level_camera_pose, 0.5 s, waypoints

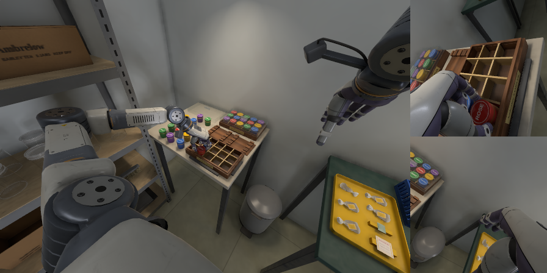R 301 207 275, 0 100 0, 64 0 77, 96, tips 15 -12 123, 21 106 124, 4 106 125, -13 107 122, -28 104 102. L -19 485 477, 0 100 0, -99 0 -11, 23, tips 15 -21 124, 15 -72 125, 6 -45 62, -10 -43 56, -22 -42 51. Base. Camera 542, 0 65 76, 100 0 0
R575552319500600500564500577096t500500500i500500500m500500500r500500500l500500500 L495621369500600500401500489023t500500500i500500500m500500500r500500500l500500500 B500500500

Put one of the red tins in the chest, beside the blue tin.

L495622369499600499401499488024t500502500i500498500m500501501r500500501l501500500
